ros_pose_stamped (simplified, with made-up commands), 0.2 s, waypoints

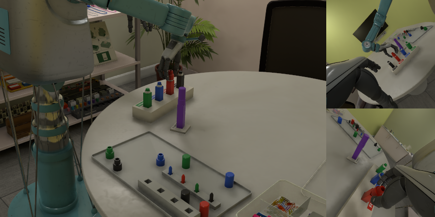R 388 -300 127, 0 -1 -100, -100 -7 0, 36, tips 16 21 124, 21 72 125, 4 72 125. L 479 -11 234, 1 -26 -97, -4 97 -26, 96, tips 15 12 123, 21 -106 124, 4 -106 125. Base. Camera -721 -1360 747, 64 63 -45, 71 -70 2
right_pose: {position: {x: 0.3881, y: -0.3004, z: 0.1268}, orientation: {x: 0.732, y: -0.681, z: 0.002, w: 0.002}}
right_gripper: {position: 0.0363}
right_thumb: {thumb_x: 0.0155, thumb_y: 0.0209, thumb_z: 0.1241}
right_index: {index_x: 0.0212, index_y: 0.0722, index_z: 0.1252}
right_middle: {middle_x: 0.0041, middle_y: 0.0721, middle_z: 0.1252}
left_pose: {position: {x: 0.4788, y: -0.0110, z: 0.2340}, orientation: {x: -0.021, y: 0.991, z: -0.130, w: 0.004}}
left_gripper: {position: 0.0960}
left_thumb: {thumb_x: 0.0152, thumb_y: 0.0120, thumb_z: 0.1231}
left_index: {index_x: 0.0212, index_y: -0.1057, index_z: 0.1242}
left_middle: {middle_x: 0.0041, middle_y: -0.1062, middle_z: 0.1253}
base: {forward: 0.0000, left: 0.0000, turn_left: 0.000}

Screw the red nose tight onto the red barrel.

right_pose: {position: {x: 0.3881, y: -0.3002, z: 0.1270}, orientation: {x: 0.721, y: -0.692, z: 0.000, w: 0.000}}
right_gripper: {position: 0.0298}
right_thumb: {thumb_x: 0.0155, thumb_y: 0.0249, thumb_z: 0.1241}
right_index: {index_x: 0.0212, index_y: 0.0687, index_z: 0.1252}
right_middle: {middle_x: 0.0041, middle_y: 0.0681, middle_z: 0.1252}
left_pose: {position: {x: 0.4785, y: -0.0103, z: 0.2339}, orientation: {x: -0.028, y: 0.991, z: -0.128, w: 0.005}}
base: {forward: 0.0002, left: 0.0001, turn_left: 0.000}
